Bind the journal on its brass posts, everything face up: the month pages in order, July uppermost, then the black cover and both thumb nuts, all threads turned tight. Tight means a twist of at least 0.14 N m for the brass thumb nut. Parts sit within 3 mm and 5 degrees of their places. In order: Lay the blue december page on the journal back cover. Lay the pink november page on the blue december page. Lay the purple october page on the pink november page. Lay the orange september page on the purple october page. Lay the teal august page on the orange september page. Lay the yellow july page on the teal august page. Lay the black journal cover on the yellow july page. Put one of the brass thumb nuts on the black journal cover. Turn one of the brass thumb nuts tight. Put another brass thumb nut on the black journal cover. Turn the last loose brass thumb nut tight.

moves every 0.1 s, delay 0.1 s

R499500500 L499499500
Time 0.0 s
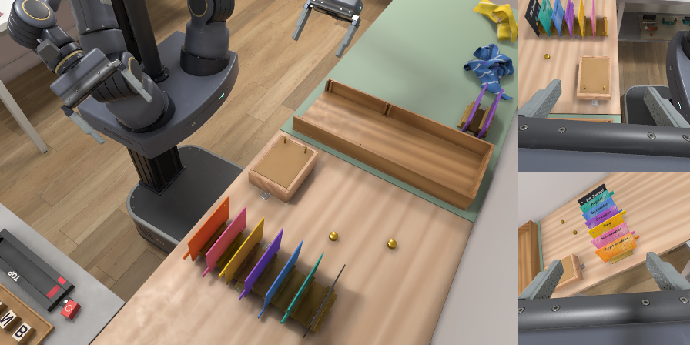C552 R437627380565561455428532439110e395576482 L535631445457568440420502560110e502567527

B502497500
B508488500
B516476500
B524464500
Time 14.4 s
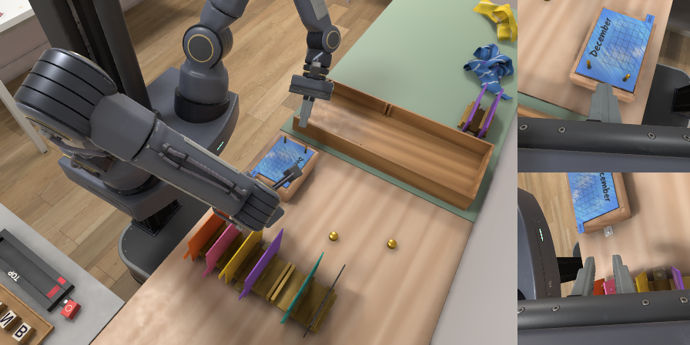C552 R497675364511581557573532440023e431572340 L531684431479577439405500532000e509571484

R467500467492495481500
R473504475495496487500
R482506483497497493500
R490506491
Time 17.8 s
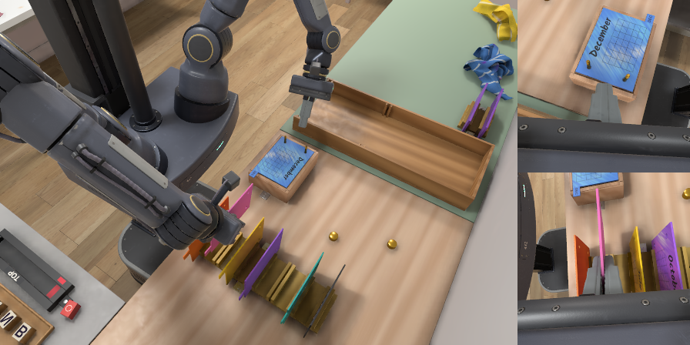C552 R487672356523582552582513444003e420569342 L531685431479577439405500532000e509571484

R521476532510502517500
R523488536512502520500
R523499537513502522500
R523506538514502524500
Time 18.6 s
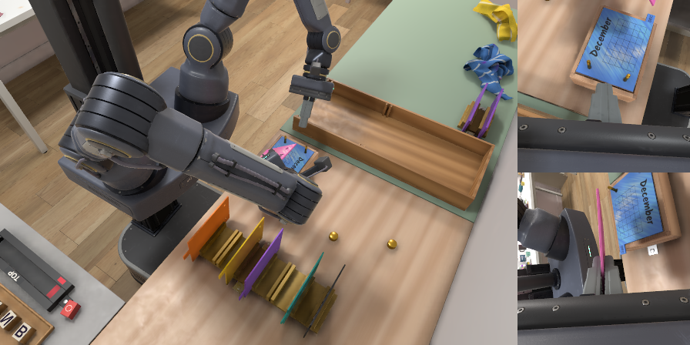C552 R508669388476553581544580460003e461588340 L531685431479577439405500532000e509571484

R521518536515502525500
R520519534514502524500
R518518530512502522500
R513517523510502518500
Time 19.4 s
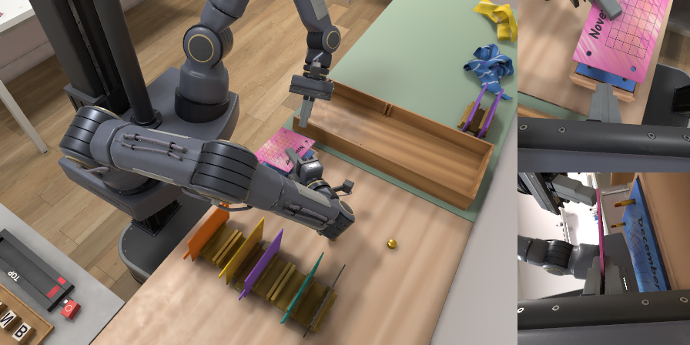C552 R520683408463511592495599486003e486620344 L531685432479577439405500532000e509571484

R499507501501500502500
hold
hold
R499499500500500500500
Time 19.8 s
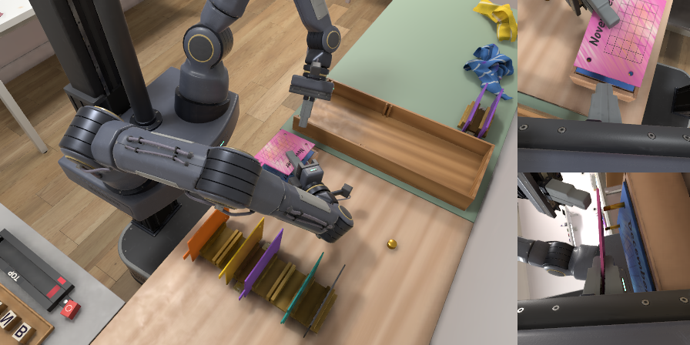C552 R520685408463508592493599488003e488625345 L531685432479577439405500532000e509571484

hold
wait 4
L496500495
R499500499 L494500490
R499500499500501500500 L491501483
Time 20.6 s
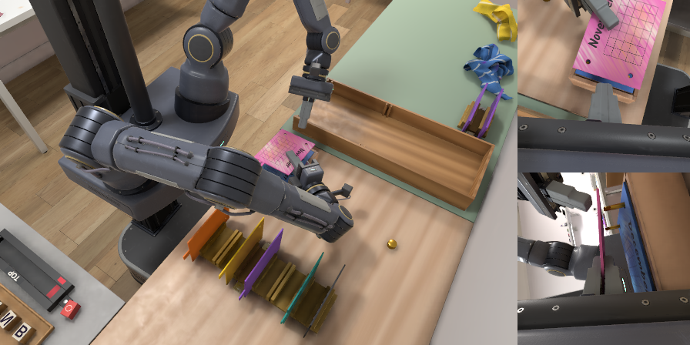C552 R521685408463508592492599488003e488625345 L530685430479576439405500532000e509571484

L489502480
R499501500 L490503482
R499503500 L492504487
R499504500 L496505493
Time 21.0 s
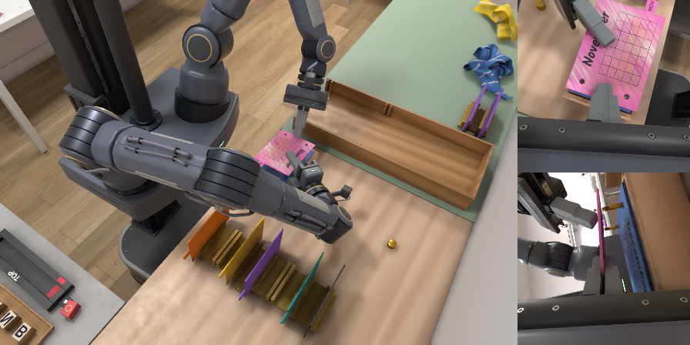C552 R521686408463508593492599488003e488625344 L527686423479577439405500532000e510572482

R499504500 L498505498
R499504500 L499505500
R499504500 L499505500
hold
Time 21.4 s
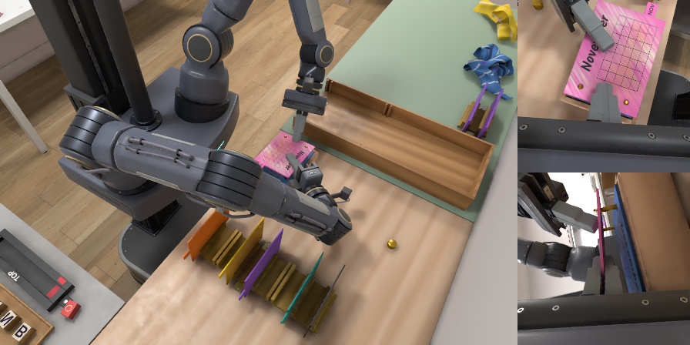C552 R521688408463508593492599488003e488627345 L526689422479577439405500532000e513573481

hold
hold
hold
R499502500499500501500 L499503500
R499504500498500501510 L499506500
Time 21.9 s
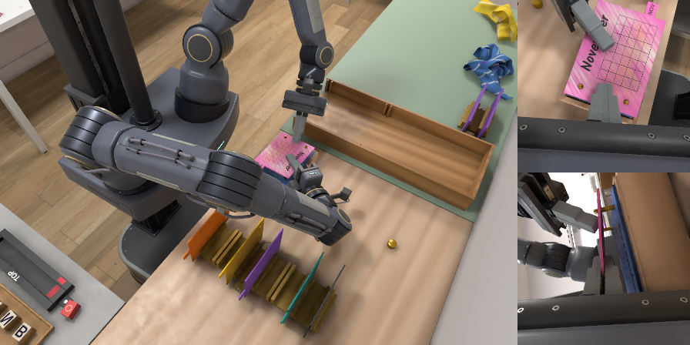C552 R521689408463508593492599488003e488627345 L526689422479577439405500532000e513573481

R499505500497500502506 L499507500
R499505500 L499506500
R499503500499500501500 L499504500
R500501500499500500500
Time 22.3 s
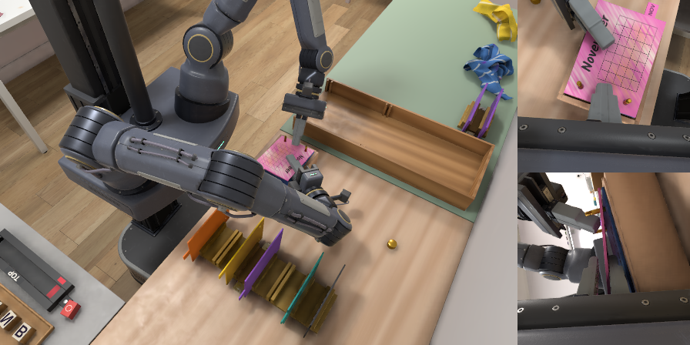C552 R521691408463510592489598485008e489628345 L526692422479577439405500532000e517576480

R504499498
R511499495498500499500
R519499492497500499500
R523497490496500498500
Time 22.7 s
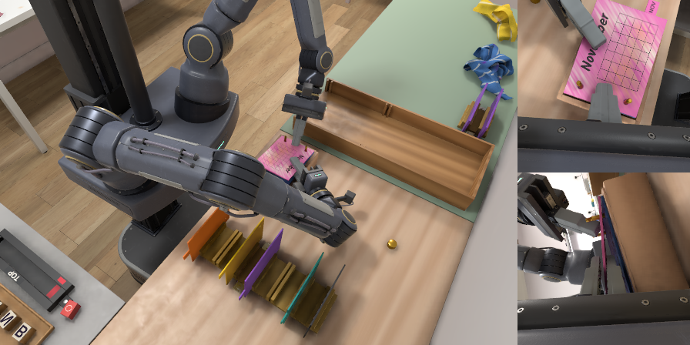C552 R525691407463513592490598482008e489629346 L526692422479577439405500532000e517576480

R522491490493500497500
R516485491489500495515 L499498500
R506477487484500490500 L499494502
R496473482481499485500 L501489504
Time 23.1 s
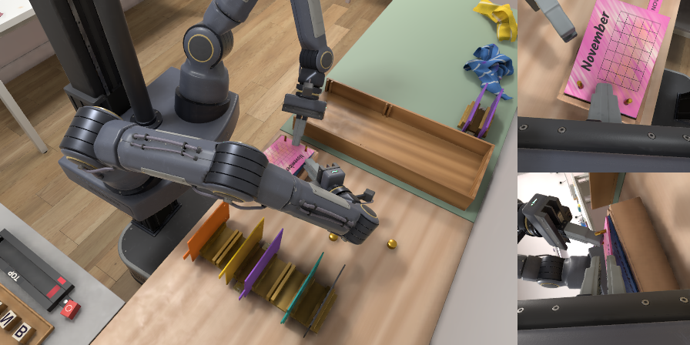C552 R533685401465532588499594466015e489621350 L526692422479576439405500532000e516575480

R488477472482497480500 L503485508
R483482463484496477500 L506483513
R479489455487495475500 L507487516
R476493449488493472500 L507492518
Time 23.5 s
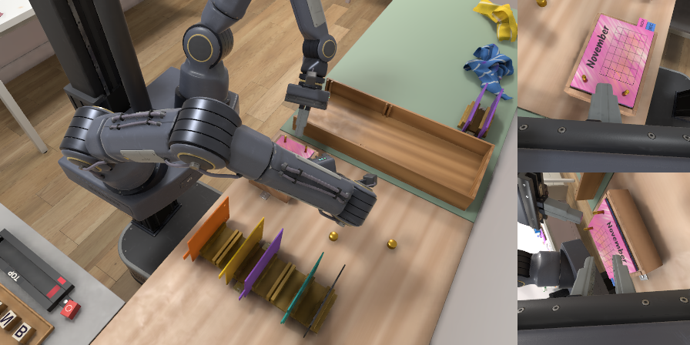C552 R528678389475558577525581447023e480602349 L529686426479576439405500532000e511572482

R475495446488492471500e453464479 L505496515
R475495447489492472500 L503498509
R475494446489492472500 L502499504
R475494446489492471500
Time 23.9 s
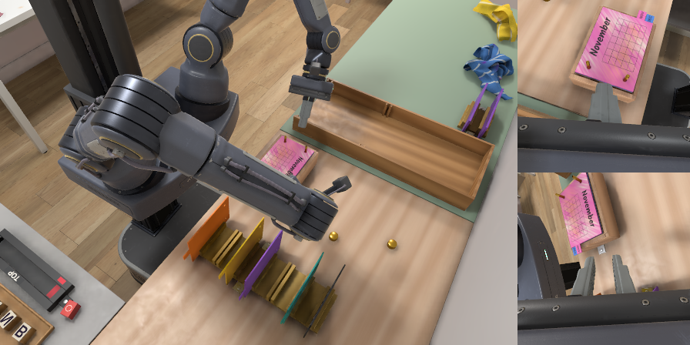C552 R518676366497577564561552440023e460586340 L531685431479577439405500532000e509571484

R477495449489493473500
R478496452490493476500
R480500458492494480500
R483504466495496486500
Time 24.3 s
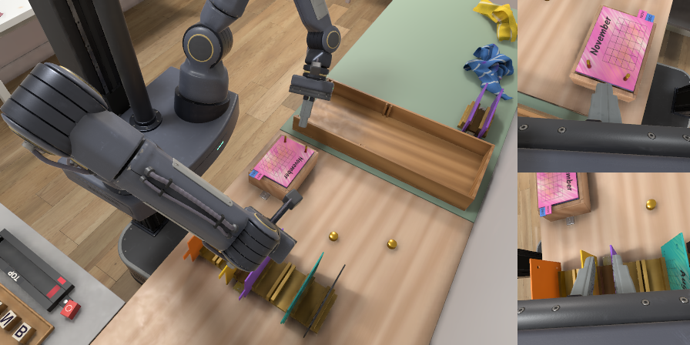C552 R508674344522583552580515442023e438577335 L531685431479577439405500532000e509571484

R489507478497498493500
R494506488499499497500
R497503496
hold
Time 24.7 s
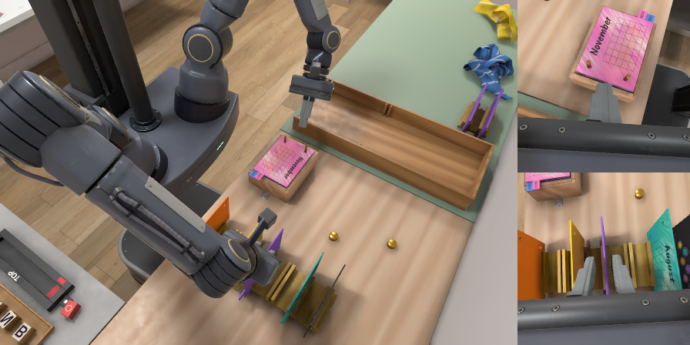C552 R504677335529582550583504444023e432578332 L531685431479577439405500532000e509571484

hold
R499504501
R499510501
R498517501499500500500
R498522501
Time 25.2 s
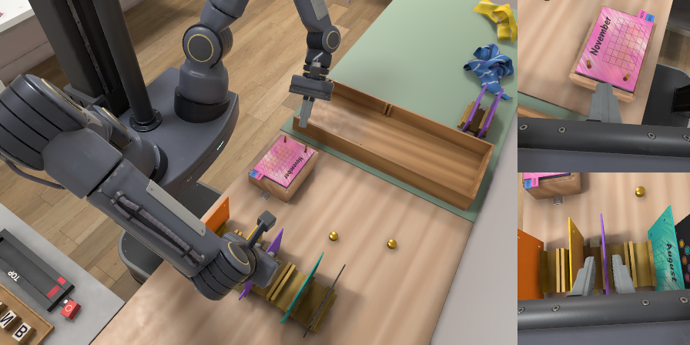C552 R504680335529582550583504444023e434580330 L531685431479577439405500532000e509571484

R498523501
R498521501
R499516500
R499510500
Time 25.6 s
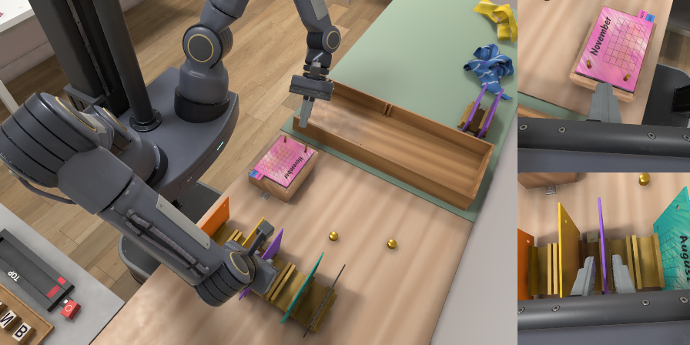C552 R503689336529582549583504444023e437584327 L531685431479577439405500532000e509571484

hold
R499501501
R499500501500500500478
R499499501
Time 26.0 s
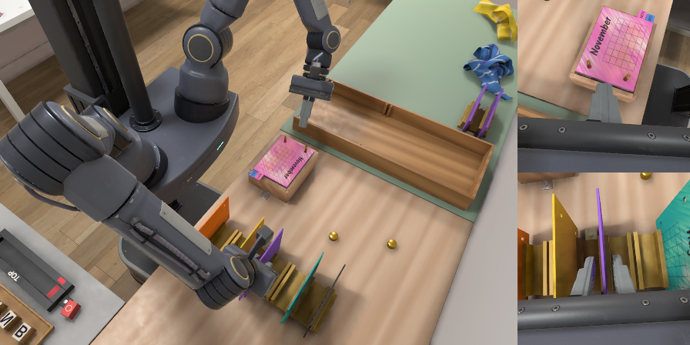C552 R503691335529582549583504444023e437585326 L531685431479577439405500532000e509571484

hold
hold
hold
hold
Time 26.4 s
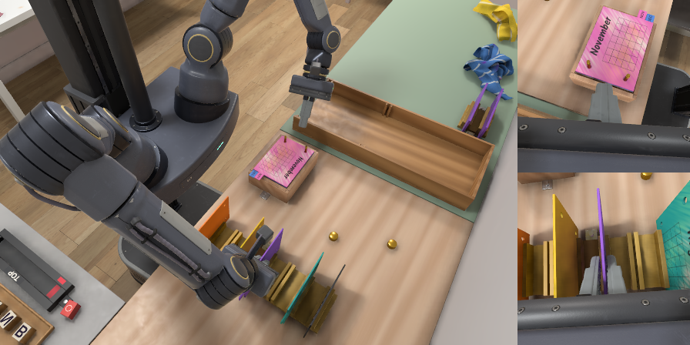C552 R503691336529582549583504444003e437585326 L531685431479577439405500532000e509571484

hold
hold
R500492500
R501482501
R504470506501500502500
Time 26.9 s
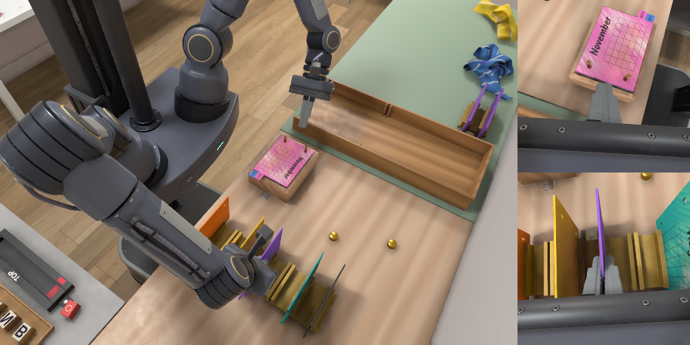C552 R503690335529582549583504444003e437584327 L531685431479577439405500532000e509571484

R507460512502500504500
R511455520504500507500
R514455527506501510500
R515465533508501514500
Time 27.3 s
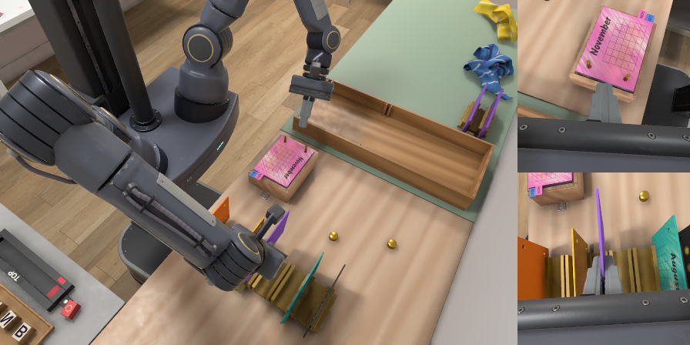C552 R506674340524582552582511444003e435577334 L531685431479577439405500532000e509571484

R513475539510501517500
R511488544512502520500
R509498547513502522500e535517501
R508506548514502524500
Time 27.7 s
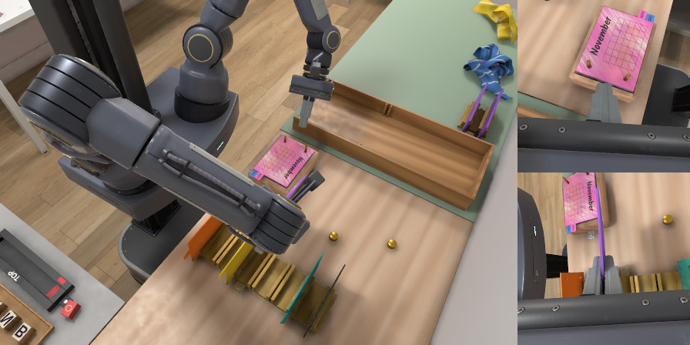C552 R513663359502576564573543446003e448580339 L531685431479577439405500532000e509571484

R507510549515502525500
R506512549515502525500
R505515549515503525500
R505517548514503525500
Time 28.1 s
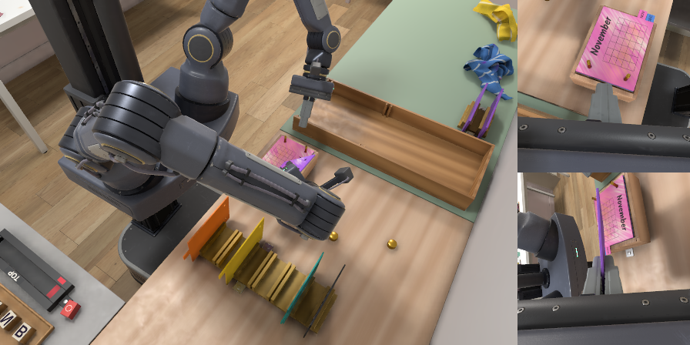C552 R516667378481559578552574457003e462589340 L531685431479577439405500532000e509571484

R505518547514502525500
R506518544514502524500
R505518539513502522500
R503516529510502517500
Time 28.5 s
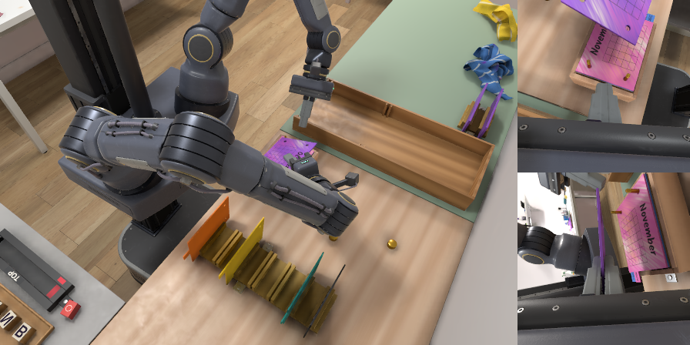C552 R519676400465528590514596476003e482610344 L531685432479577439405500532000e509571484

R502515519508502513500
R501514511505501509500
R500513505503501506500
R499510502502501504500
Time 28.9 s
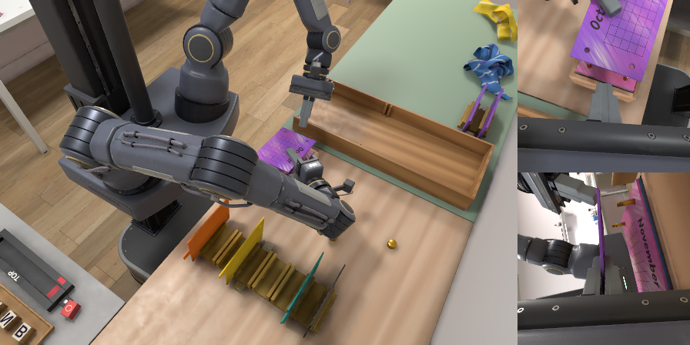C552 R520682407463512592497599486003e487620346 L531685432479577439405500532000e509571484

R499506500502500502500
R499502500501500501500
R499500500
hold
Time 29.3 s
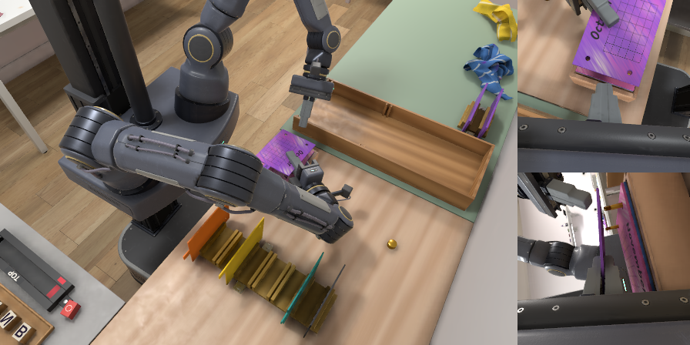C552 R521685408463508593492599489003e488624346 L531685432479577439405500532000e509571484

hold
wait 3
R499500500 L496500495
L493500490
R499500500 L491501484
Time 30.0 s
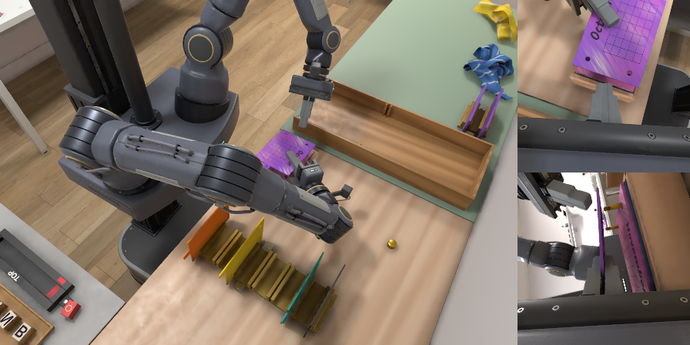C552 R521685408463508593492599488003e488624346 L531685431479576439405500532000e509571484

R499501501 L490502479
R499502501500499500500 L490503481
R498502500 L492503487
R498503500 L496505494
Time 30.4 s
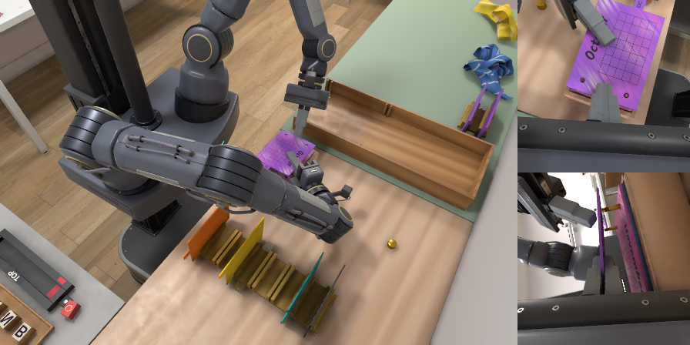C552 R521686408463508592492599488003e488625346 L527686423479577439405500532000e510572482

R499504500 L498506498
R499505500 L499506500
R499504500 L499504500
L499502500
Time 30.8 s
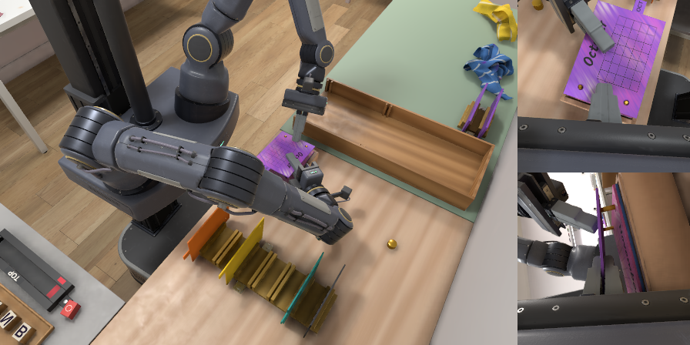C552 R521688408462508592492599488003e489627346 L526688422479577439405500532000e513573481

hold
hold
hold
R499501500499500501500 L499502500
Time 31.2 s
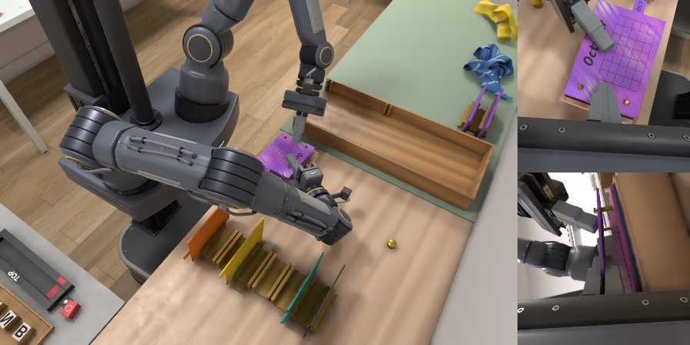C552 R521689408462508592492599488003e489627346 L526689422479577439405500532000e513573481

R499503500498500501510 L499504500
R499504500497500501506 L499505500
R499503500497500502500 L499505500
hold
